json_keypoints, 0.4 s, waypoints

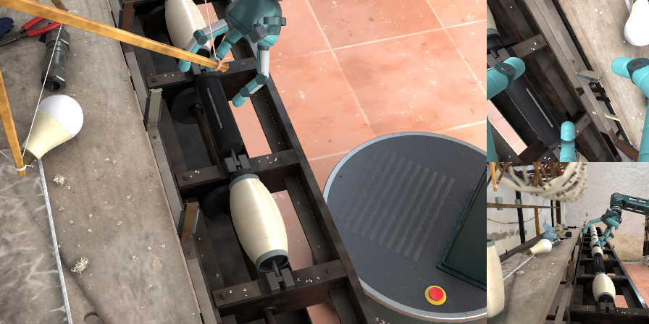R 404 356 854, 31 61 -73, 95 -24 19, 104, tips 0 -60 152, 53 30 152, -52 30 152. Camera -41 1169 1857, 25 -54 -80, -88 -47 4
{"arm": {"points": [367.5, 282.7, 941.8, 345.2, 371.3, 842.3, 463.2, 341.0, 866.3], "thumb": [0.0, -59.9, 152.3], "index": [52.6, 30.4, 152.5], "middle": [-52.3, 30.2, 152.1]}}

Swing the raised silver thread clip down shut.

{"arm": {"points": [337.2, 257.1, 954.6, 327.8, 358.9, 866.1, 442.1, 324.3, 901.9], "index": [52.0, 30.6, 152.5], "middle": [-52.6, 30.2, 151.9]}}
